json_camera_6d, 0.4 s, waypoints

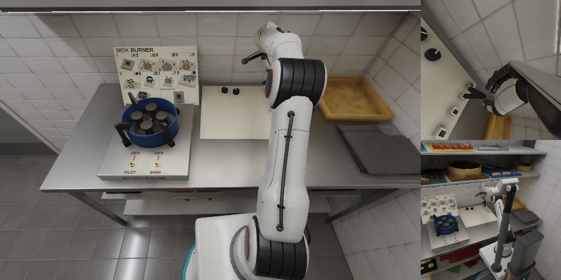R 326 -350 953, 50 53 69, 1 -80 60, 29, tips 22 41 176, 34 92 178, 9 91 178, -14 57 94, -30 55 85. Base. Camera 711, 0 -61 -80
{"arm": {"position": [0.326, -0.350, 0.953], "rotation": [-0.868, 0.296, 0.399, 0.006, -0.796, 0.605], "gripper": 0.029, "thumb": [0.022, 0.041, 0.176], "index": [0.034, 0.092, 0.178], "middle": [0.009, 0.091, 0.178], "ring": [-0.014, 0.057, 0.094], "little": [-0.030, 0.055, 0.085]}, "base": [0.000, 0.000, 0.000]}

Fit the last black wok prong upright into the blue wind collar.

{"arm": {"position": [0.325, -0.349, 0.954], "rotation": [-0.868, 0.297, 0.399, 0.006, -0.796, 0.605], "gripper": 0.029, "thumb": [0.022, 0.042, 0.177], "index": [0.034, 0.092, 0.178], "middle": [0.009, 0.091, 0.178], "ring": [-0.014, 0.057, 0.094], "little": [-0.030, 0.056, 0.085]}, "base": [0.000, 0.000, 0.000]}
